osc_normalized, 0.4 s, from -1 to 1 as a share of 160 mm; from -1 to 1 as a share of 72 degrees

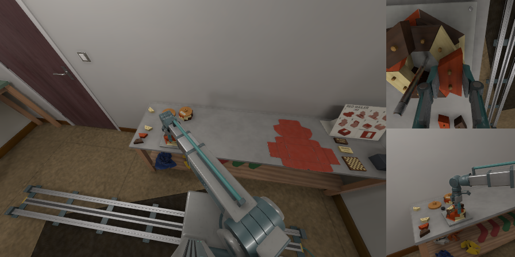R 527 412 86, 0 0 -100, -100 0 0, 32. Base. Camera 28 180 898, 60 8 -80, 14 -99 0

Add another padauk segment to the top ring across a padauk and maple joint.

[0.001, 0.001, 0.011, -0.001, 0.002, 0.000, 0.10, 0.000, 0.000, 0.000]
